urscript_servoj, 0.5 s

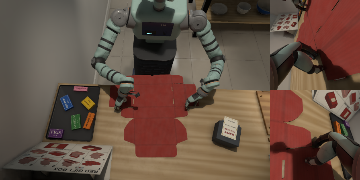R joints 55 36 -36 99 88 -145 142, 539 -189 878, -15 10 -98, 74 -65 -18, 44, tips 13 11 104, 18 68 106, 4 68 105. L joints 29 41 -7 110 85 -93 -15, 517 241 875, 31 14 -94, -40 92 0, 30, tips 12 -18 105, 18 -61 105, 4 -61 105. Torso joints 222. Base. Camera 934 -51 1924, -43 -6 -90, -8 100 -3
servoj([0.9568, 0.6362, -0.6307, 1.7293, 1.5363, -2.5229, 2.4768]) # right
rq_move(116) # right
set_thumb([0.013, 0.011, 0.104]) # right
set_index([0.018, 0.068, 0.106]) # right
set_middle([0.004, 0.068, 0.105]) # right
servoj([0.5078, 0.7164, -0.1268, 1.9112, 1.4914, -1.6203, -0.2617]) # left
rq_move(159) # left
set_thumb([0.012, -0.018, 0.105]) # left
set_index([0.018, -0.061, 0.105]) # left
set_middle([0.004, -0.061, 0.105]) # left
set_torso([0.222])
set_base([0.000, 0.000, 0.0000])

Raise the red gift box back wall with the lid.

servoj([0.9575, 0.6450, -0.6369, 1.7432, 1.5689, -2.5424, 2.5045]) # right
rq_move(117) # right
set_index([0.018, 0.068, 0.105]) # right
servoj([0.5013, 0.7229, -0.1262, 1.9270, 1.4955, -1.6258, -0.2514]) # left
rq_move(160) # left
set_index([0.018, -0.060, 0.105]) # left
set_middle([0.004, -0.060, 0.105]) # left
set_base([-0.015, 0.000, -0.0002])
